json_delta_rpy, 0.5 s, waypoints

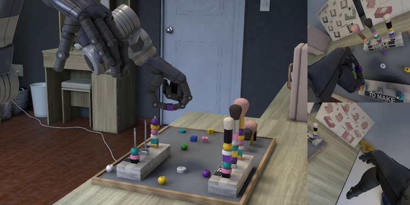R 460 -245 1098, 0 0 -100, 100 0 0, 96, tips 15 -12 123, 21 106 124, 4 106 125, -13 107 122, -28 104 102. L 469 105 947, 0 1 -100, -87 -49 -1, 5, tips 18 -33 106, 18 -60 108, 6 -45 65, -10 -41 59, -22 -41 53. Base. Camera 822 -856 1198, -37 90 -22, 92 38 1

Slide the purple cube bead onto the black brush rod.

{"right": {"position": {"x": -0.1, "y": 0.0, "z": -0.3}}, "left": {"position": {"x": -42.0, "y": -73.0, "z": 14.1}, "rotation": {"roll": -0.2, "pitch": -0.1, "yaw": -22.4}, "grip": 0.02, "thumb": {"thumb_x": -0.1, "thumb_y": -0.4, "thumb_z": -1.2}, "index": {"index_x": 0.0, "index_y": 3.9, "index_z": -1.6}, "middle": {"middle_x": 0.0, "middle_y": 0.0, "middle_z": -0.1}, "ring": {"ring_x": -0.2, "ring_y": 0.7, "ring_z": 0.2}, "little": {"little_x": 0.3, "little_y": 0.0, "little_z": -0.1}}, "base": {"forward": -0.1, "left": 0.0, "turn_left": 0.0}}
